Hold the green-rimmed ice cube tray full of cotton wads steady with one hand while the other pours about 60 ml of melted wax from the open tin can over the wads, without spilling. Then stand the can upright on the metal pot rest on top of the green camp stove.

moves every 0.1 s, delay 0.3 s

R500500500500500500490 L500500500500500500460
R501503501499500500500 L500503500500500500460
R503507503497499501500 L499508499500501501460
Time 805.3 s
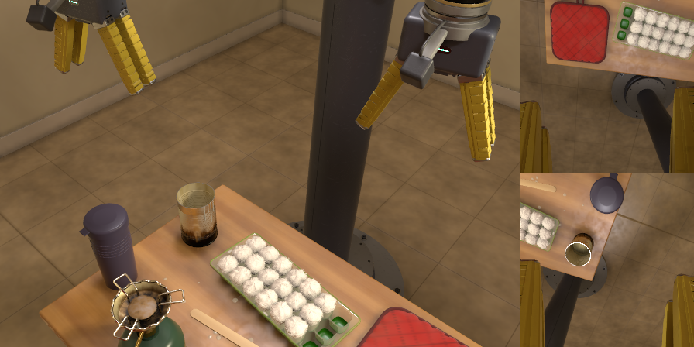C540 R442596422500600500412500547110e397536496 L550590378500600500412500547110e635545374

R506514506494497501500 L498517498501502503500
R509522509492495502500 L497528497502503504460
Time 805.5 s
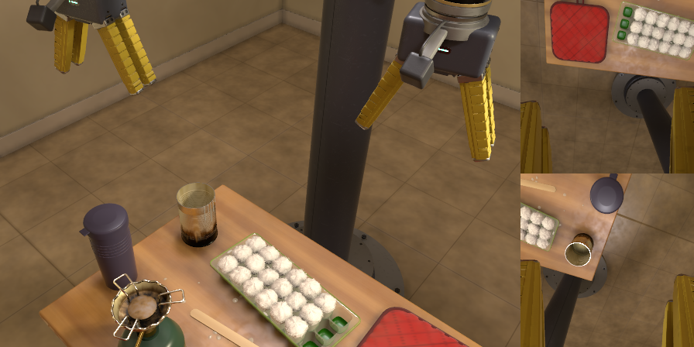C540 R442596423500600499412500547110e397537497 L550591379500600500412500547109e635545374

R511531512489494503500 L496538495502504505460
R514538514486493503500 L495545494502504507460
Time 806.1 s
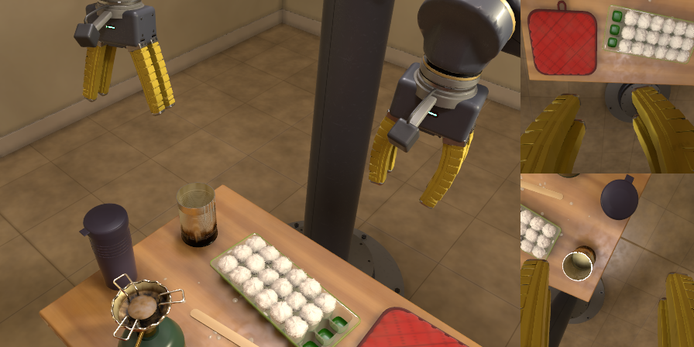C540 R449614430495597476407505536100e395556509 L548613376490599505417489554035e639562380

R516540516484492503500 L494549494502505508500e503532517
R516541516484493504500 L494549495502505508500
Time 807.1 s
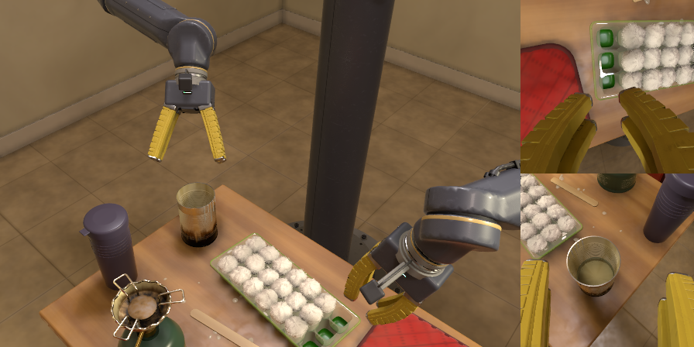C540 R467657447499566425400503504100e409597551 L541667369466592519435463566025e636595396

R503509504497499501500 L498509499
L499503499
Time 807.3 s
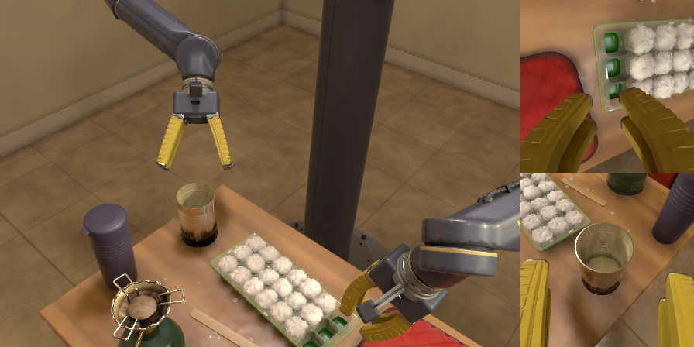C540 R469663449501560420400501500100e412600555 L541674369464591520438460567025e634598398

hold
L500500500500500500500
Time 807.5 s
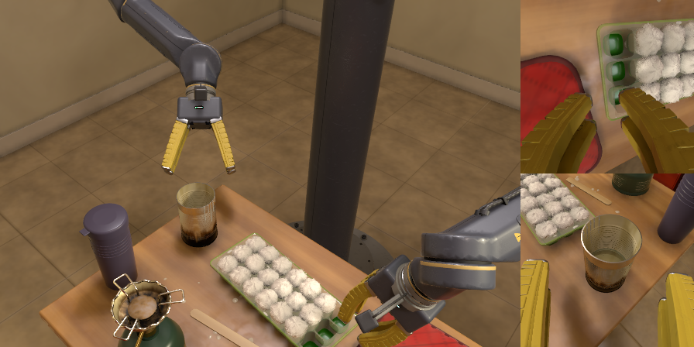C540 R470665450501558418400500499100e414601557 L540676368463590521439459568025e634600399

hold
hold
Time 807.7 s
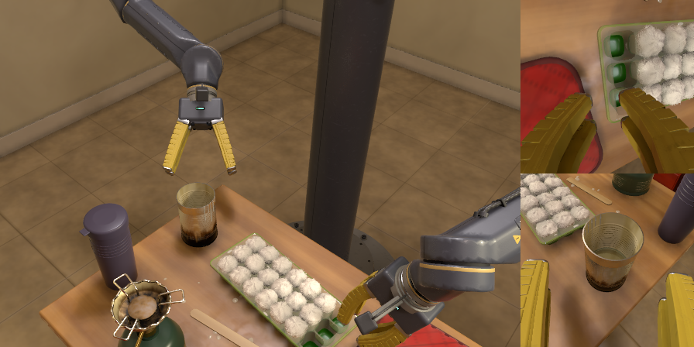C540 R470665450501558418400500499100e414601557 L540676368463590520439459568025e634600399

R500502498 L499502500
R500504494 L498504501
R500508488 L497507502
R500513481 L496510502
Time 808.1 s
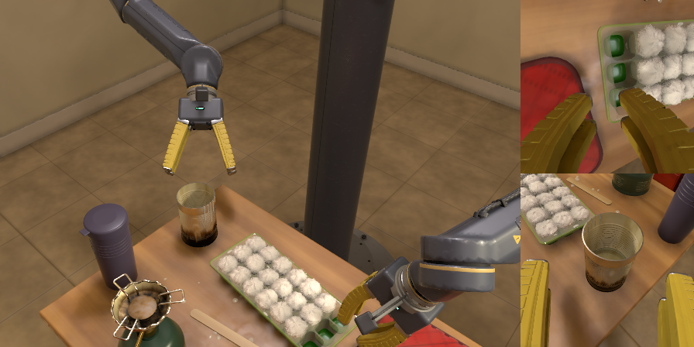C540 R470665450501558418400500499100e414601557 L540676368463590520439459568025e633600399

R500517476 L495512503
R501518474500500500490e507510476 L494512504
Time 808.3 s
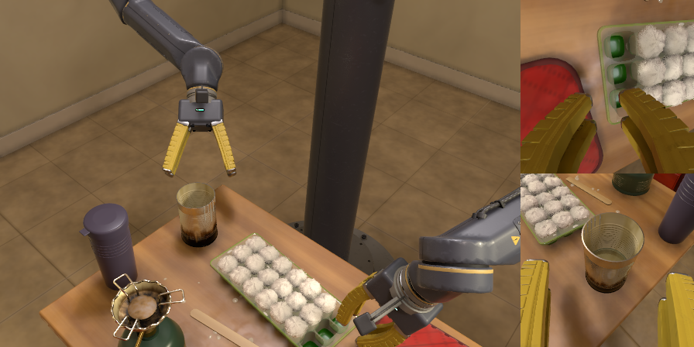C540 R470667448501558418400500499100e415603555 L540677368463590520439459568025e632601400

R500517474 L495511503
R500517475 L496511502
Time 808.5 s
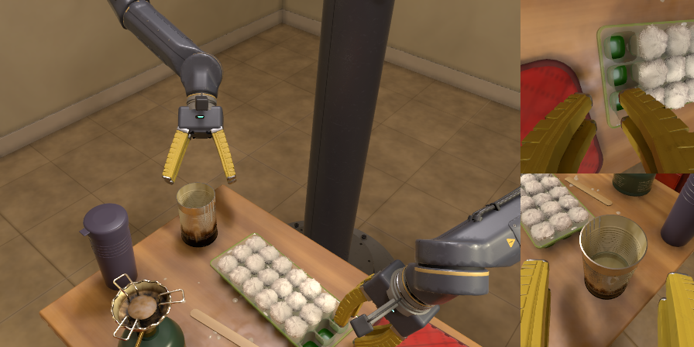C540 R470670444501557418400500499100e417605551 L539680369463590521439459568025e631602400

R500513480 L495510503
R500508487 L496508502
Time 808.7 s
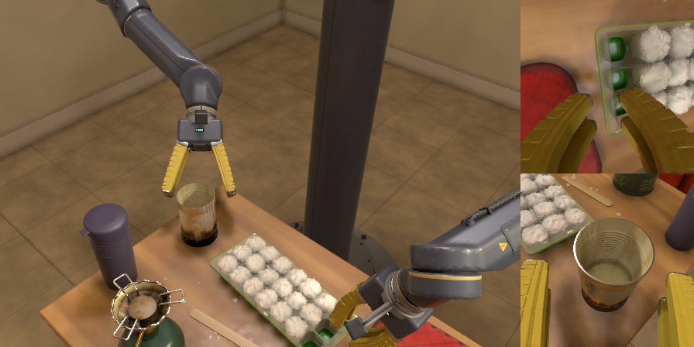C540 R470674438501557418400500499100e418607545 L537683370463590521439459568025e629604401

R500504494 L498505501
R500502498
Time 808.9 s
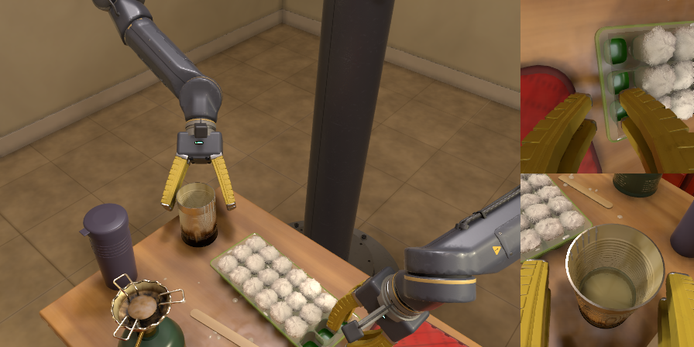C540 R470678432501557418400500499096e420609541 L536685370463590521439459568025e628605402

hold
R500500500500500500460 L500499500500500500485
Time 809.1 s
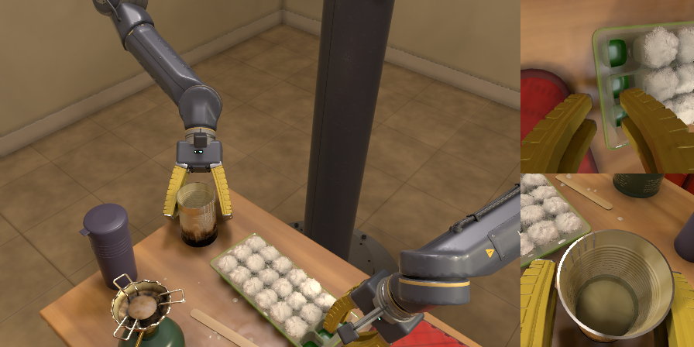C540 R470679430501557418400500499090e421610540 L536687371463590521439459568025e627606402

R500500500500500500460
R500500500500500500460
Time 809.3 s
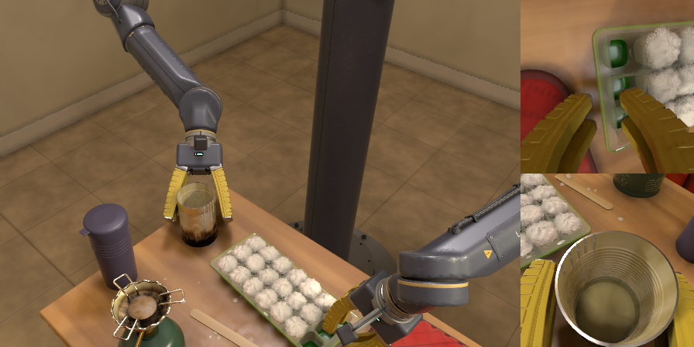C540 R470679430501557418400500499090e421610540 L536687371463590521439459568025e627606402

R500500500500500500460
R500500500500500500460
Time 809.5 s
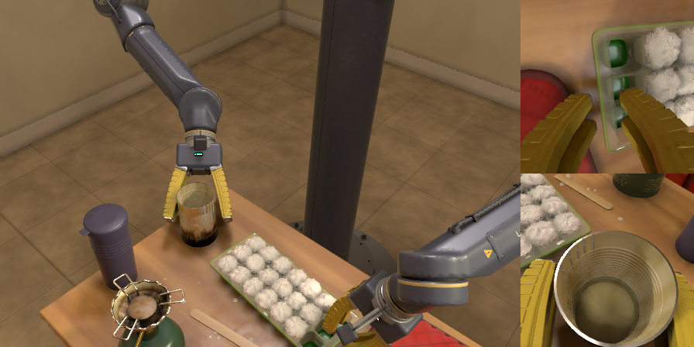C540 R470679430501557418400500499089e421610540 L536687371463590521439459568025e627606402

R500500500500500500490
R500500500500500500490
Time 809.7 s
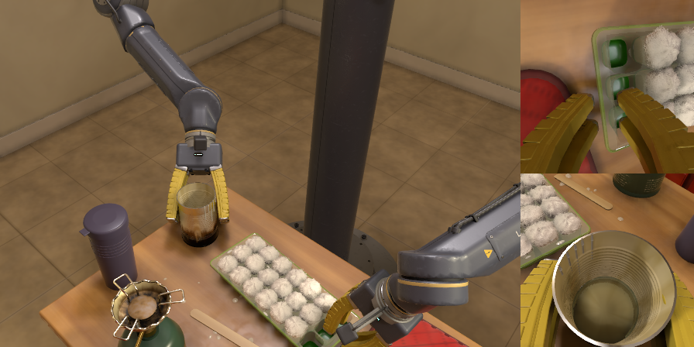C540 R470679430501557418400500499071e421610540 L536687371463590521439459568013e627606402

R500500501500500500490
hold
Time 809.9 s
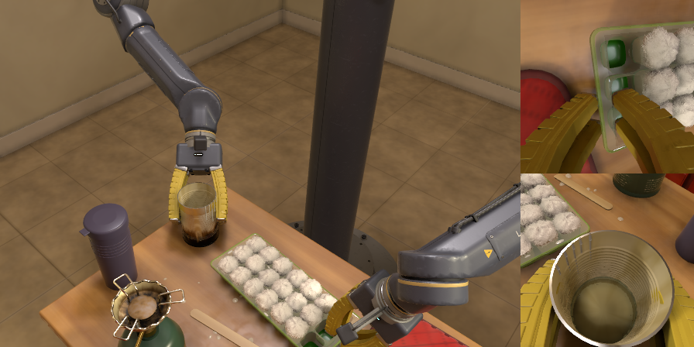C540 R470679430501557418400500499070e421610540 L536687371463590521439459568012e627606402

R500500500
hold
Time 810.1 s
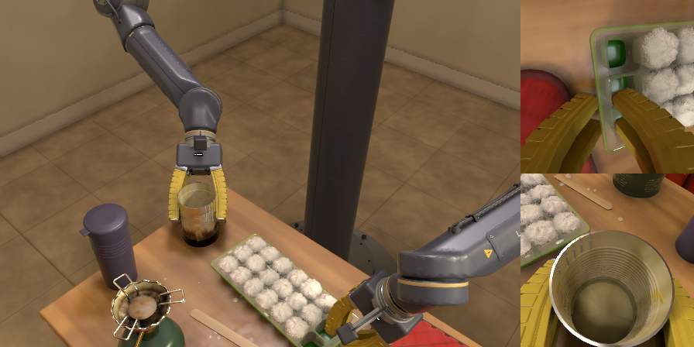C540 R470679430501557418400500499070e421610540 L536687371463590521439459568012e627606402

hold
hold
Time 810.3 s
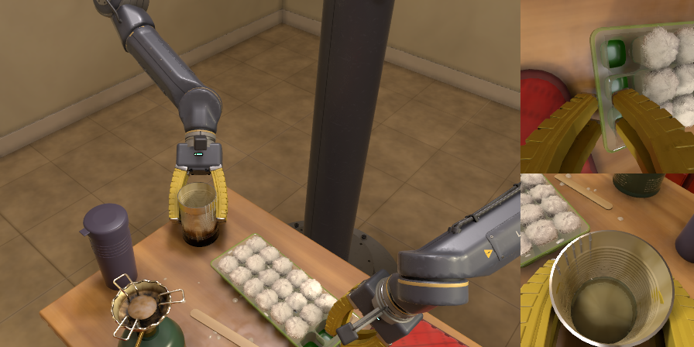C540 R470679430501557418400500499070e421610540 L536687371463590521439459568012e627606402

R500494500
R500487500501499501500
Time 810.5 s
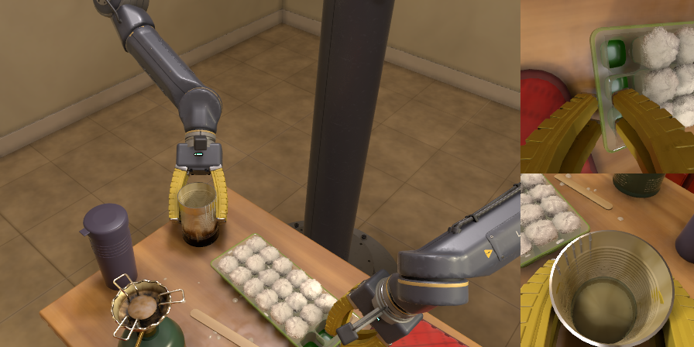C540 R470679430501557418400500499070e421610540 L536687371463590521439459568012e627606402

R500475498502499503500e487487491
R501467495503499505500e485484486
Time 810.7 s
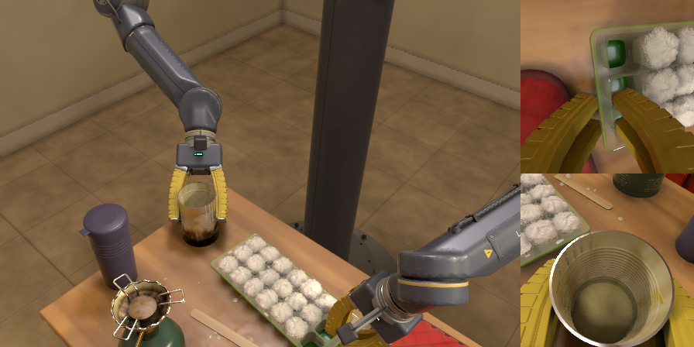C540 R470678430501557418400500499070e421610540 L536687371463590521439459568012e627606402

R500470490505499507500e488485478
R500479487507498510500
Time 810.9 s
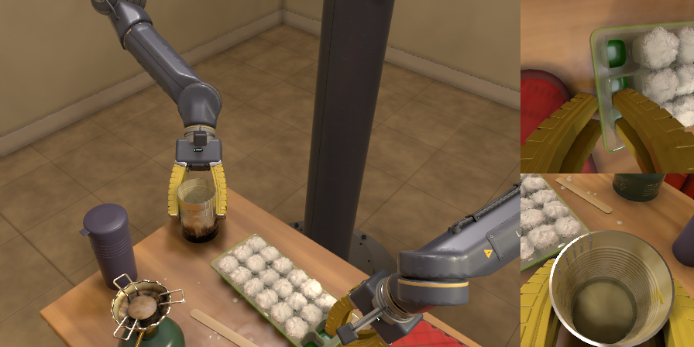C540 R470673430500558419400498498070e418607539 L536687371463590521439459568012e627606402

R500488488509497513500
R500494491510497515500
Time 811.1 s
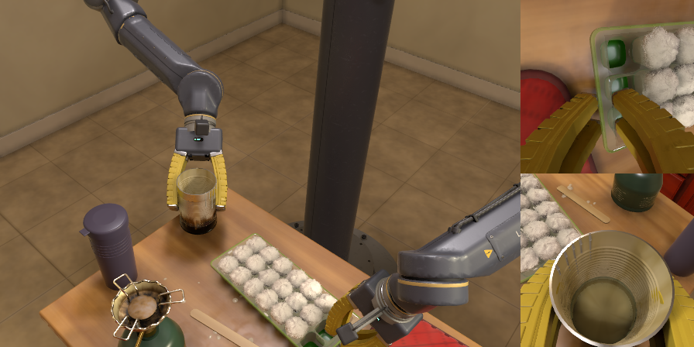C540 R470667428498561421400493497070e415604534 L536687371463590521439459568012e627606402

R499497492510497515500
R500498492511497515500e506497467
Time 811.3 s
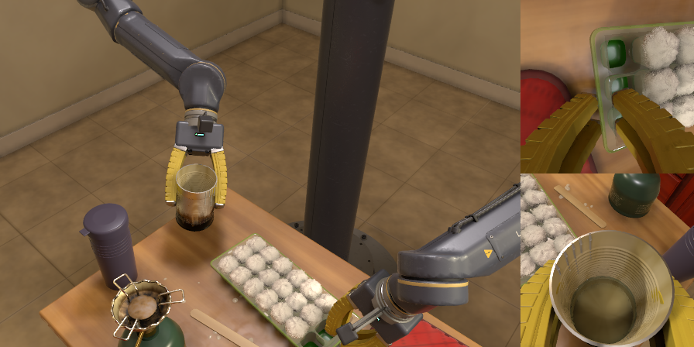C540 R470664425494566425402484494070e415602528 L536687371463590521439459568012e627606402

R500499491511497516500e509498466
R500500491511497516500e512500468
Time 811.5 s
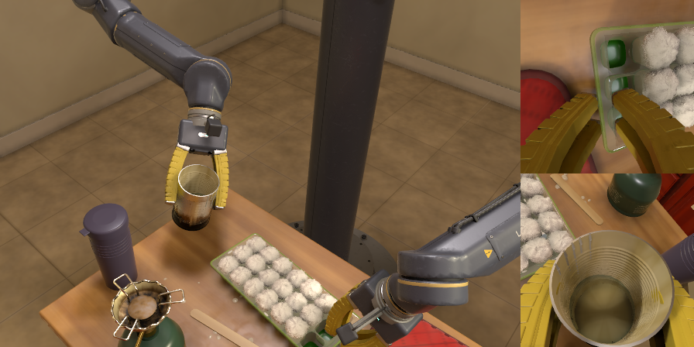C540 R470663424488570430404473490070e415601522 L536687371463590521439459568012e627606402

R500501491511497516500e514501469
R500501489510497516500e515502470
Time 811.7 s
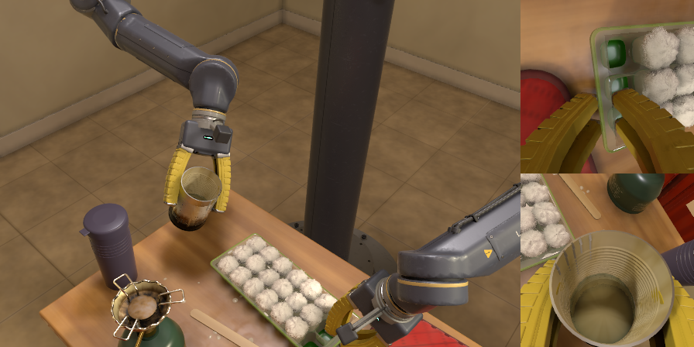C540 R470663422481574435408463485070e417601515 L536687371463590521439459568012e627606402

R500501489510497516500e518503471
R499501489510497515500e519503472
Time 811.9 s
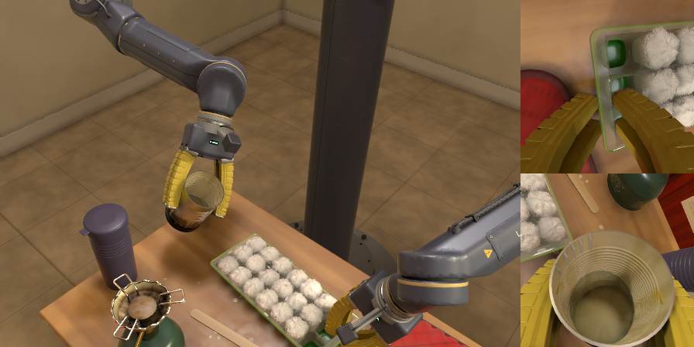C540 R470663420474576440414454479070e420601508 L536687371463590521439459568012e627606402

R500502489509498514500e518503475
R500502491508498512500
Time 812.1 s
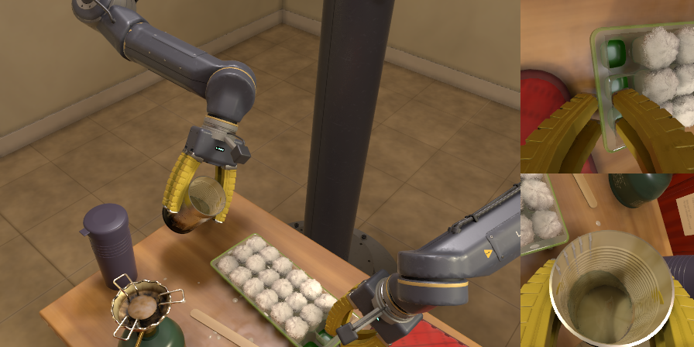C540 R470664418466577445420446473070e423601502 L536687371463590521439459568012e627606402

R500501494506499509500
R500501496504499505500
